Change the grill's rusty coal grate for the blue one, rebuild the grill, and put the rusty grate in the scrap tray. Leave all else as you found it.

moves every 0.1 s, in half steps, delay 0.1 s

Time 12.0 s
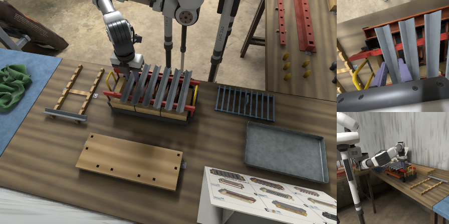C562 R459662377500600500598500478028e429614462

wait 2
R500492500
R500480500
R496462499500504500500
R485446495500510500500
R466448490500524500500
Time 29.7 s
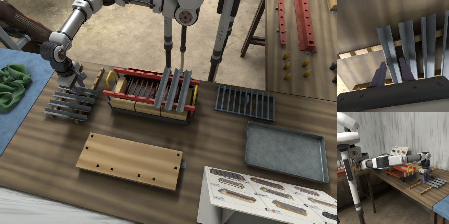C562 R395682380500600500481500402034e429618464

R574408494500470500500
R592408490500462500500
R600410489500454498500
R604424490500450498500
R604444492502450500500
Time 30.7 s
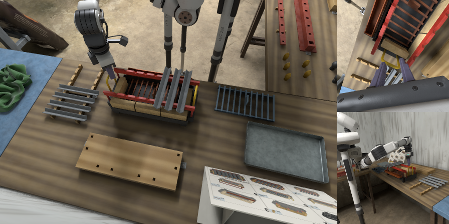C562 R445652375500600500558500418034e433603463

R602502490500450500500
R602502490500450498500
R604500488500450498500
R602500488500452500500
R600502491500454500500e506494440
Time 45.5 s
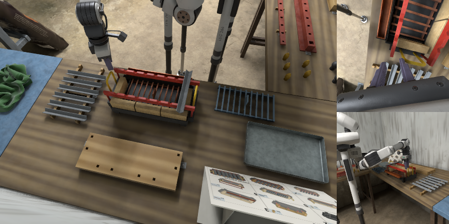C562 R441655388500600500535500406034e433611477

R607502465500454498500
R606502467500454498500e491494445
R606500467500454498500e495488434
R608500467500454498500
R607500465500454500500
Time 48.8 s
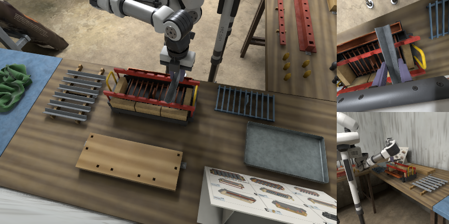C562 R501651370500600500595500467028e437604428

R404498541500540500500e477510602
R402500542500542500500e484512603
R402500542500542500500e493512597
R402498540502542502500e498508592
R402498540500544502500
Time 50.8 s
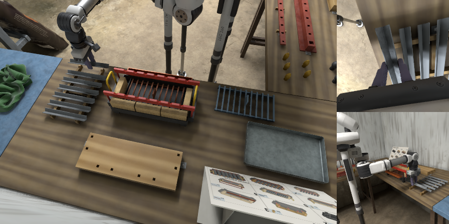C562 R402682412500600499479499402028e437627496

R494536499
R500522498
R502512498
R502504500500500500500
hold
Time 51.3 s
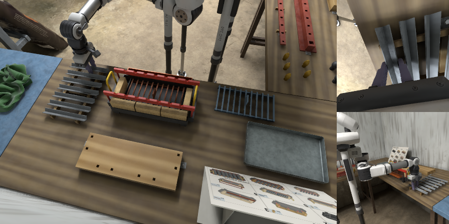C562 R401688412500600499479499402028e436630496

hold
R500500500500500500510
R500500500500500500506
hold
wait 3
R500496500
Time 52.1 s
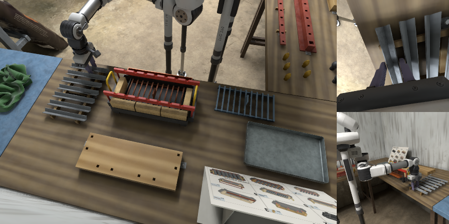C562 R401688412500600499479499402034e436630496

R500482500
R504462499500500500495
R513434495
R530412488
R555398479
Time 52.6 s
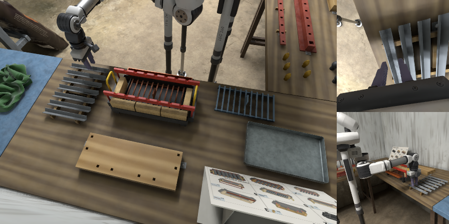C562 R404675411500600499479499402029e437623495

R580402470
R603424462
R615452455
R621478454
R623494453
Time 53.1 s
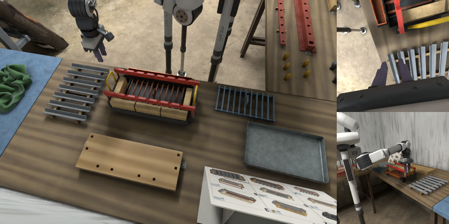C562 R431657401499600499479499402029e438612490

R623500453
R623502451
R623502453502500498500
R621502454
R616504457e483496412
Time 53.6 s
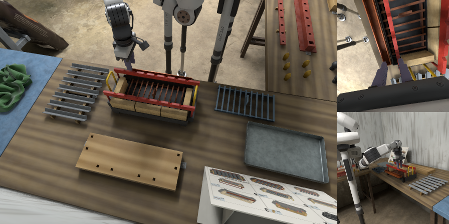C562 R460657390500600501479501402029e435606478

R603514462e485506413
R579532468e490506427
R553542479e486526442
R528542488e482544463
R509534494e488536482
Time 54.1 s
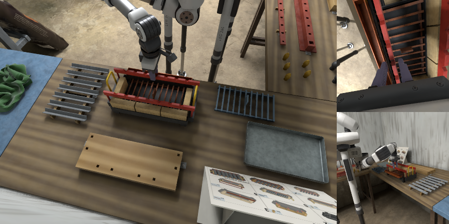C562 R481664382500600501479501402029e432606457

R502522498e495518495
R500512500e498508498
R500506500
hold
hold
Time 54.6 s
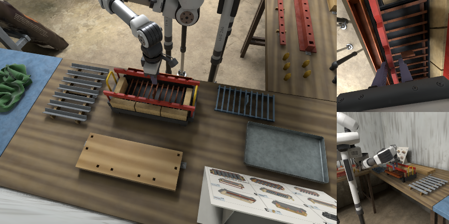C562 R482669381501600501479501402029e430612455

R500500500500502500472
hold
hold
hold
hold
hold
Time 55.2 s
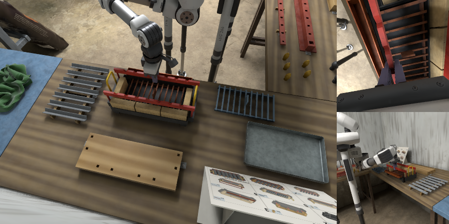C562 R482669381501600501478501402009e430612455

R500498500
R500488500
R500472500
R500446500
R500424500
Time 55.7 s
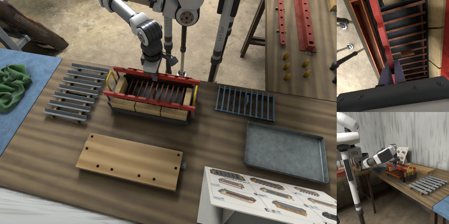C562 R482663381501600500479501402010e431609455

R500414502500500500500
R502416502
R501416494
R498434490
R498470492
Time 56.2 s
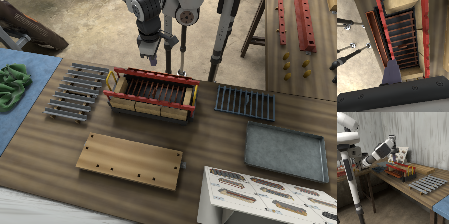C562 R482643381500600500478500402000e433602455

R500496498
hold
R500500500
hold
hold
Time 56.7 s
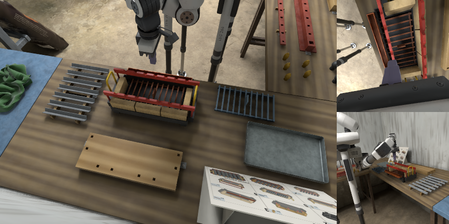C562 R482641380500600500478501402000e434600454

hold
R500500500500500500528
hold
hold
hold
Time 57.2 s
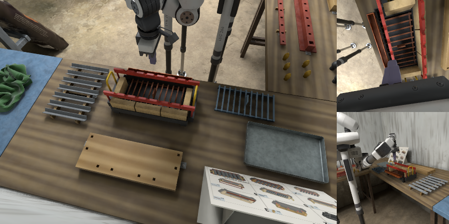C562 R482641380500600500478501402009e434600454

hold
hold
R500502502
R504504507
R504514509
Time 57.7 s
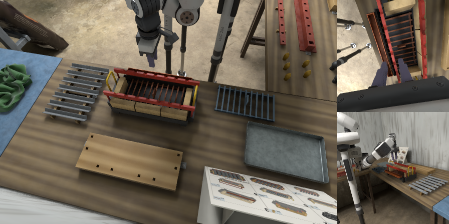C562 R482641380500600500478501402028e434600454

R503536506
R500558502
R500574500
R500576500
R500570498498500500500
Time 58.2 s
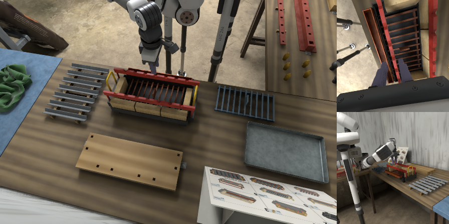C562 R482656381500600501478501402028e431607455

R500558498
R498546500
R498534500
R500522500
R500512500
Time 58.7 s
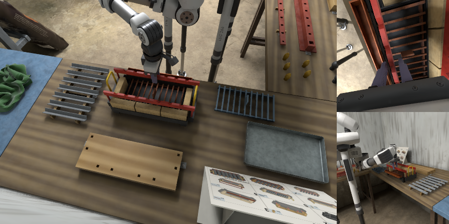C562 R482668381500600500479500402028e430612455

hold
R500500500
hold
hold
hold
R500500500500500500472
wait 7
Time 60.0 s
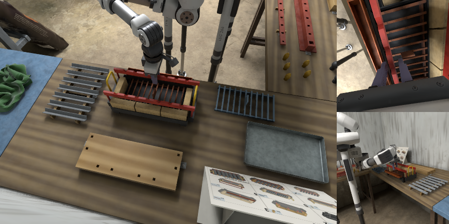C562 R482668381500600500479500402014e430612455

hold
hold
R500492500
R500478500
R500454500
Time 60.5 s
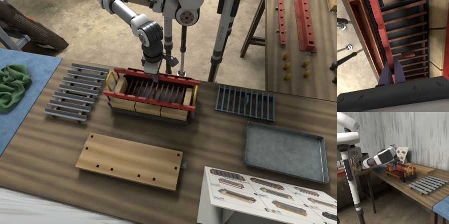C562 R482667381500600500479500402009e430612455

R500430500
R502412502500500500500
R502406500
R499408496
R498412488
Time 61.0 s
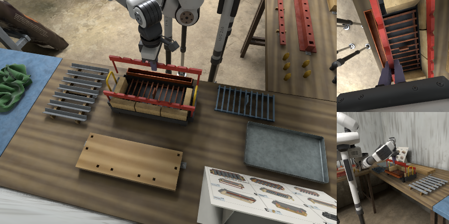C562 R482645381500600500479500402009e433603455

R492422469
R485440444e516468458
R479462425e515476444
R477482413e514488434
R474494407e513496430
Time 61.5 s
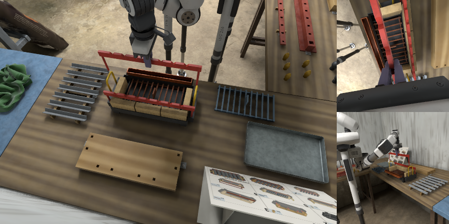C562 R478632365501600500479501402009e437596442

R472498408e515500430
R474502407e517504429
R474508407e519508429
R473526405e519516429
R471550406
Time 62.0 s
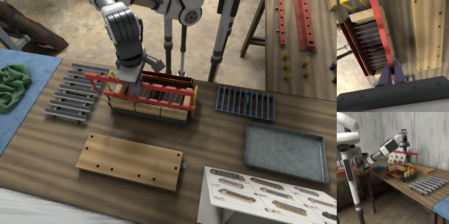C562 R470635341501600501479501402009e441598423

R472568408
R472578408
R474578411
R478572421
R485558442
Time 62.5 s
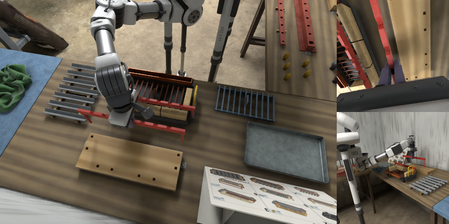C562 R463655317500600501479501402009e447610404

R490546467
R495532487
R499520496
R500510500
hold
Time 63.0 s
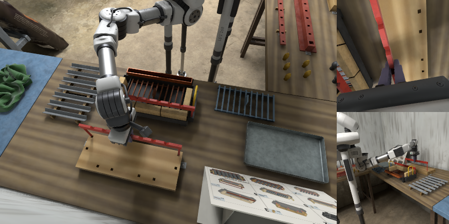C562 R462664312500600500479500402009e447614401

hold
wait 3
R500500500
R500504502
R500506502
R500506500
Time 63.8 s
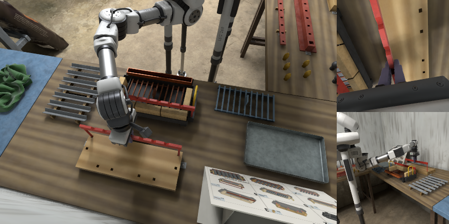C562 R462665313500600500479500402009e447615401

R500508500
R500508500
R500508500
R500508500
R500508500
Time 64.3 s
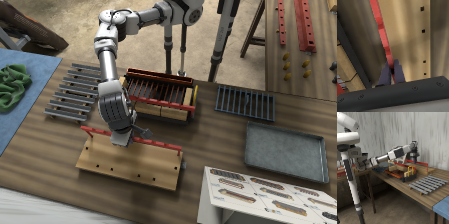C562 R462668313500600500479500402009e446617401

R500508500
R500506502
R500506502
R500508500
R500508500
